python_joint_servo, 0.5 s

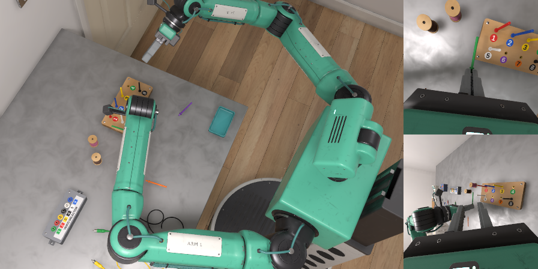R joints 78 36 -55 88 -76 66 34, 694 -81 225, 22 80 -55, 32 -60 -74, 29. L joints 99 29 -96 96 -92 85 77, 635 105 75, 17 2 -99, 19 -98 1, 3. Torso joints 551. Camera 264 551 1457, 12 -37 -92, -87 -49 8
right.servo_j([1.359, 0.632, -0.968, 1.535, -1.326, 1.151, 0.594])
right.gripper.move(0.029)
left.servo_j([1.724, 0.514, -1.672, 1.669, -1.610, 1.481, 1.344])
left.gripper.move(0.003)
torso.move(0.551)

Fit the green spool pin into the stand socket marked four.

right.servo_j([1.355, 0.609, -0.979, 1.524, -1.343, 1.136, 0.596])
left.servo_j([1.745, 0.565, -1.623, 1.768, -1.704, 1.304, 1.188])
left.gripper.move(0.000)
torso.move(0.550)
